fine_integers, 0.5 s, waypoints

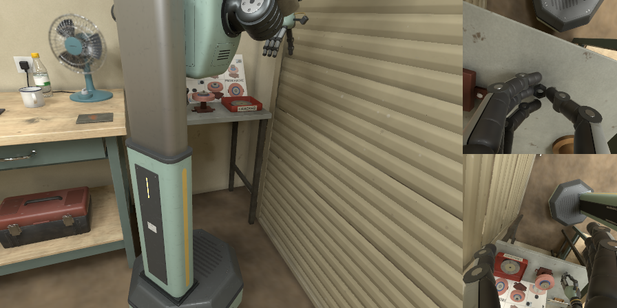R 384 -175 1216, -1 0 -100, -99 16 1, 126, tips 0 -75 145, 23 74 147, 0 74 147, -23 74 147. L 308 322 884, 0 1 -100, -94 35 1, 16, tips 0 17 144, 23 -6 146, 0 -16 147, -23 -3 145. Base. Camera -644 -625 1326, 75 47 -46, 56 -83 6
38408,-17515,121587,20242,-23894,-156,12610,0,-7533,14508,2303,7364,14674,0,7365,14673,-2303,7365,14673,30823,32232,88445,-17873,25812,172,1608,0,1736,14433,2303,-640,14611,0,-1642,14698,-2303,-337,14532,0,0,0

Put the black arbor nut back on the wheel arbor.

38390,-17526,121586,20254,-23906,-167,12610,0,-7528,14510,2303,7360,14675,0,7360,14675,-2303,7360,14675,36234,30631,96233,-20525,23737,180,71,0,1524,14365,2303,-627,14614,0,-1229,14496,-2303,-237,14532,18,-1,-1
